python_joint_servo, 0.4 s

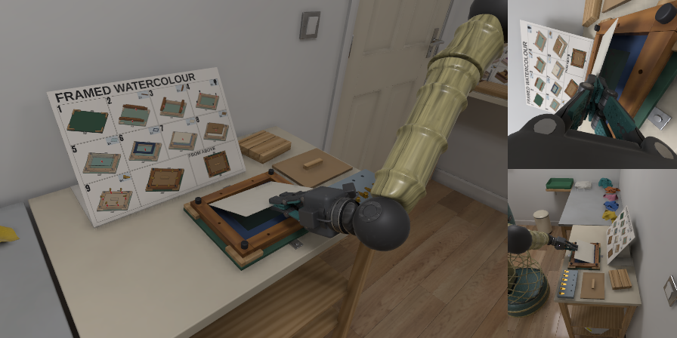R joints 105 34 42 135 4 87 41, 671 -120 881, 93 -1 -37, -37 6 -93, 0. Torso joints 626. Camera 289 323 1316, 63 -58 -52, -65 -76 5
arm.servo_j([1.838, 0.598, 0.725, 2.360, 0.072, 1.515, 0.721])
arm.gripper.move(0.000)
torso.move(0.626)

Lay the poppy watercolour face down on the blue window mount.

arm.servo_j([1.818, 0.572, 0.704, 2.339, 0.034, 1.560, 0.713])
